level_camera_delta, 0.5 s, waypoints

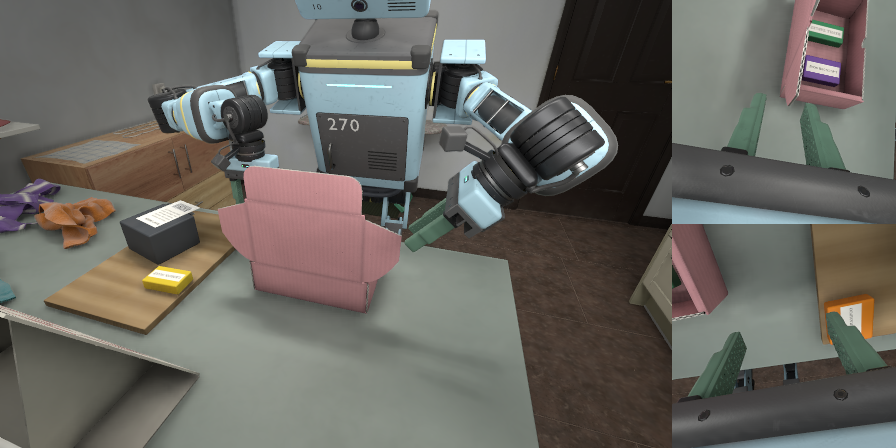R -187 354 713, 0 100 0, -96 0 27, 76. L 119 265 434, -63 74 22, 32 -1 95, 34. Base. Camera 1305, 0 49 87, 100 1 0

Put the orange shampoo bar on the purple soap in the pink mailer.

R438516557501500500500 L500500500 B500500500
